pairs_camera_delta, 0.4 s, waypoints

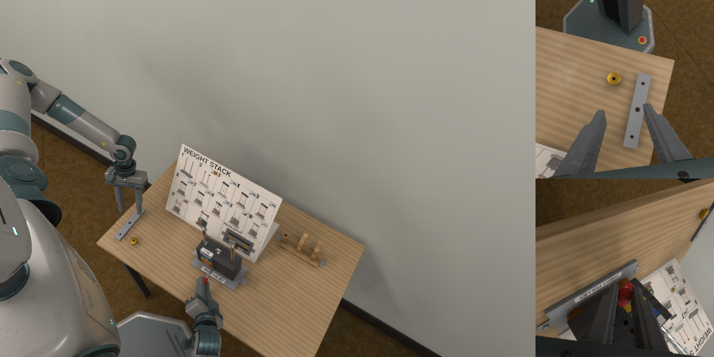R -221 357 1233, -20 -40 89, -55 -71 -44, 19. L -499 111 1320, -13 81 58, -99 -15 -1, 54. Base. Camera 2047, 9 -56 -83

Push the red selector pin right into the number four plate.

R: position x=+17 y=-23 z=+17 rotation rx=-0.1 ry=+0.0 rz=+0.2 grip=-10 | L: position x=+0 y=+0 z=+0 | base forward=+0 left=-1 turn_left=+0.0
